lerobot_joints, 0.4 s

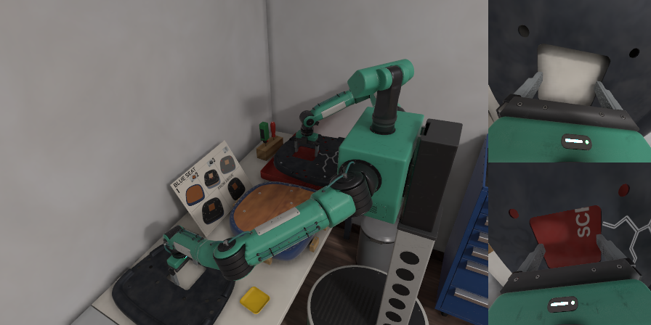R joints 88 71 -109 112 80 -70 -48, 499 -403 856, 2 -1 -100, -100 -1 -2, 105. L joints 70 55 -93 69 86 -67 14, 640 494 761, 0 0 -100, 3 100 0, 105. Torso joints 643. Base. Camera -120 1047 1877, 49 -67 -56, -84 -53 -10
{"right_j1.pos": 88.2, "right_j2.pos": 70.8, "right_j3.pos": -109.3, "right_j4.pos": 111.5, "right_j5.pos": 80.1, "right_j6.pos": -70.0, "right_j7.pos": -48.2, "right_grip.pos": 96, "left_j1.pos": 69.5, "left_j2.pos": 54.6, "left_j3.pos": -93.0, "left_j4.pos": 68.7, "left_j5.pos": 85.8, "left_j6.pos": -67.2, "left_j7.pos": 13.6, "left_grip.pos": 96, "t1.pos": 642.7, "forward.pos": 0.0, "left.pos": 0.0, "turn_left.pos": 0.0}

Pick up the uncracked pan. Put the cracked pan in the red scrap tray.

{"right_j1.pos": 84.4, "right_j2.pos": 74.1, "right_j3.pos": -109.2, "right_j4.pos": 104.7, "right_j5.pos": 80.8, "right_j6.pos": -66.6, "right_j7.pos": -57.3, "right_grip.pos": 100, "left_j1.pos": 69.6, "left_j2.pos": 54.6, "left_j3.pos": -93.0, "left_j4.pos": 68.7, "left_j5.pos": 85.7, "left_j6.pos": -67.3, "left_j7.pos": 13.6, "left_grip.pos": 100, "t1.pos": 642.9, "forward.pos": 0.1, "left.pos": -0.1, "turn_left.pos": 0.0}
